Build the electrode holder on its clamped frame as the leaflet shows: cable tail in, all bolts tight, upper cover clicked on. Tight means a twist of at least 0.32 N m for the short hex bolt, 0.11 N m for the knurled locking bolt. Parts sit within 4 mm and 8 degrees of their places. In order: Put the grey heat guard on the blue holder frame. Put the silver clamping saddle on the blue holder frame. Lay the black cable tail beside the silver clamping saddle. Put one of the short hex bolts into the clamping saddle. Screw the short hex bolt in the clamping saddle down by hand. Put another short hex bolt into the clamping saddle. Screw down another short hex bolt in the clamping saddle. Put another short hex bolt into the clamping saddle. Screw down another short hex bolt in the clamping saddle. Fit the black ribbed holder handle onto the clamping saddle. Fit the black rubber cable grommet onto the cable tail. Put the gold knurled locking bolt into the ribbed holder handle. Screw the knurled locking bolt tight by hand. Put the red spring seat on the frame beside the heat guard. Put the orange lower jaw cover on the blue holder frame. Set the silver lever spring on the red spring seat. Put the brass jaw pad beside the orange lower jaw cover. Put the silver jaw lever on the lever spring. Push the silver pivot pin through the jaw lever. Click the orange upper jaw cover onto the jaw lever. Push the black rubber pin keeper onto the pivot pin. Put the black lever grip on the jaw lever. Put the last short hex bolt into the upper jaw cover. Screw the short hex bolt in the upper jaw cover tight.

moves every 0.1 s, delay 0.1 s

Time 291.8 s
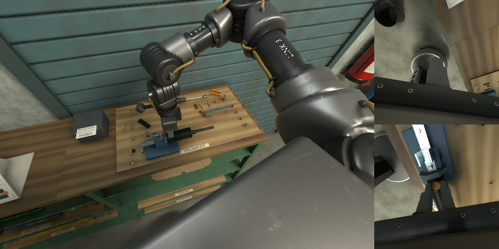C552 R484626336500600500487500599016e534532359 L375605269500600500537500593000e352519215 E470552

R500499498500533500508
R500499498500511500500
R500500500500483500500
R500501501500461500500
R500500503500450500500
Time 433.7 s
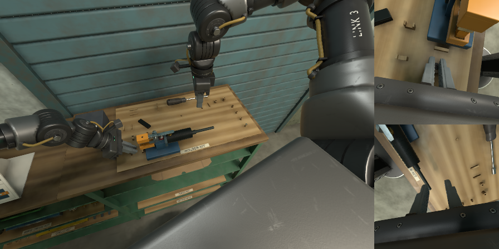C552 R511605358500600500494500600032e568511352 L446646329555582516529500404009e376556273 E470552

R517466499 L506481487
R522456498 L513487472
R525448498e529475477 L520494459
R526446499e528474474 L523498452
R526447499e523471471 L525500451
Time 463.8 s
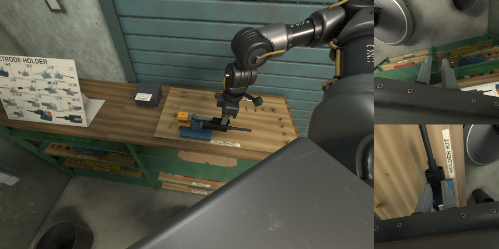C552 R537623350496600500484500401019e596532350 L383605286500600500420500560020e358516233 E470552

R495500501
R494500501
R493500501
R493499501
R494499501
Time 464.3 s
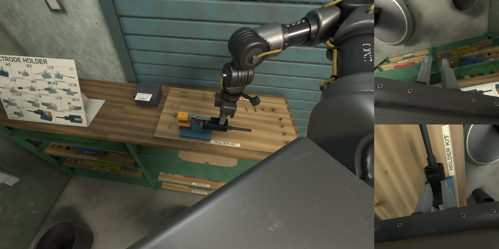C552 R535623351496600500484500401019e594532351 L383605286500600500420500560020e358516233 E470552

R495499501501500501500
R500500500500500501500
hold
hold
hold
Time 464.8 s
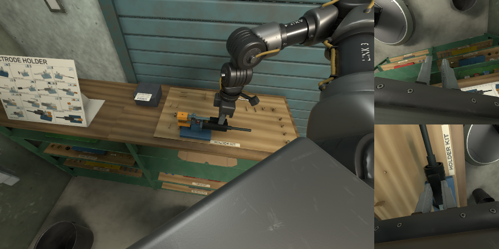C552 R535623351497600500483499401019e594532352 L383605286500600500420500560020e358516233 E470552

hold
hold
hold
R499499499501500500500
R498499499
R497499500
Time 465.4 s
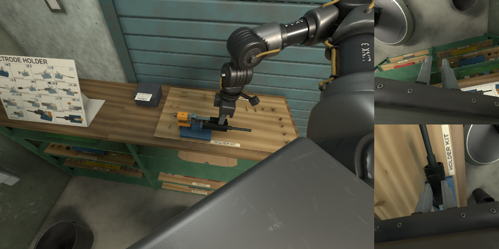C552 R535623351496600500483500401019e593532352 L383604286500600500420500560020e358516233 E470552

R495499501500500501500
R494499501
hold
R499500500500500500500
R499499500
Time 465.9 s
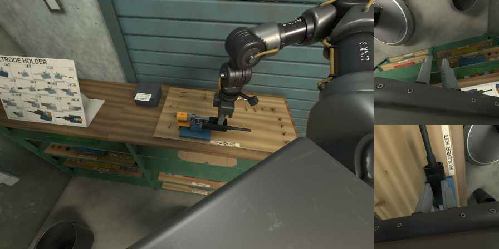C552 R534623351497600501483500401019e591531352 L383604286500600500420500560020e357516233 E470552

hold
hold
R498500500
hold
hold
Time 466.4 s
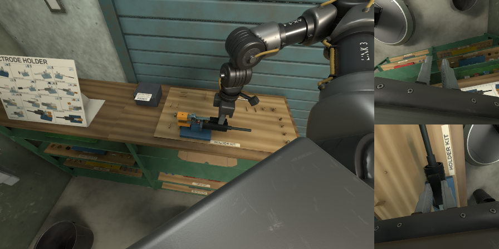C552 R534623351497600501483500401019e592531352 L383604286500600500420500560020e357516233 E470552

R498499500500499501500
R497499500500499502500
R497499501500499503500
R497499500
hold
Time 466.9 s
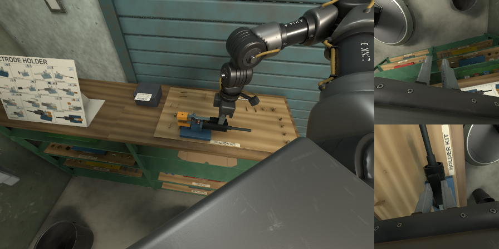C552 R534623351496600501484500401019e593532352 L383604286500600500420500560020e357516233 E470552

hold
R497498500
R497498501
R497499501
hold
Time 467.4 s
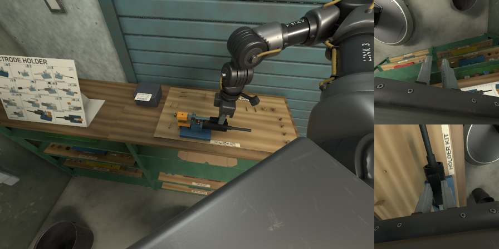C552 R534623350496600500484500401019e593532351 L383604286500600500420500560020e357516233 E470552

R497500501
hold
R497500500
hold
hold
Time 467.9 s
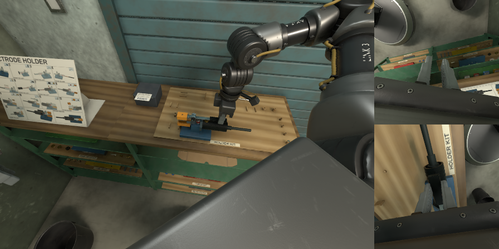C552 R534623351496600501484500401019e593532352 L383604286500600500420500560020e357516233 E470552

R495499500
R493499501
hold
R493499501
R498499500500500501500
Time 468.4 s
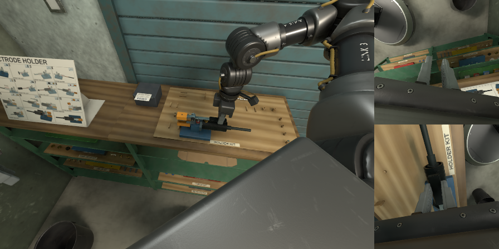C552 R534623351496600500484500401019e592532352 L383604286500600500420500560020e357516233 E470552

hold
hold
hold
hold
hold
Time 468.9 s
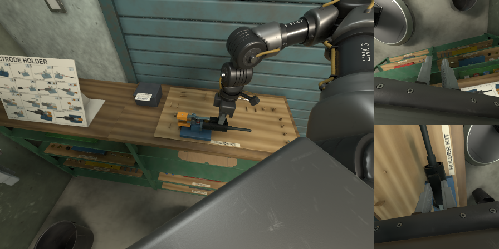C552 R534623351496600500483500401019e593532352 L383604286500600500420500560020e357516233 E470552

R501499499501499502500
R505499499501498502500
R509500499
R510500499
R507500499
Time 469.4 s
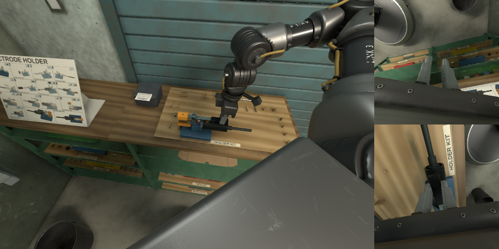C552 R537623350494600501485500401019e598533350 L383605286500600500420501560020e358516233 E470552

hold
hold
hold
R498500500
R497500500499499499500
